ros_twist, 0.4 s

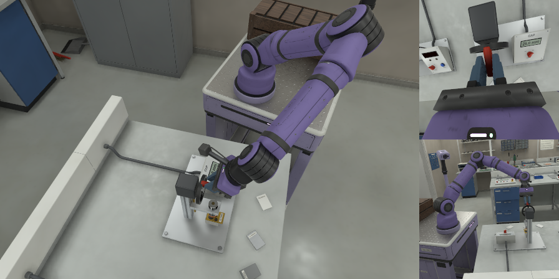R 844 39 291, 13 -55 -82, -97 -23 0, 16. Camera 1185 212 1002, -53 -29 -80, -47 88 0

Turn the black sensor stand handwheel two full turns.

twist: {linear: {x: -0.023, y: -0.004, z: -0.001}, angular: {x: 0.00, y: 0.01, z: 0.00}}
gripper: {position: 0.013}
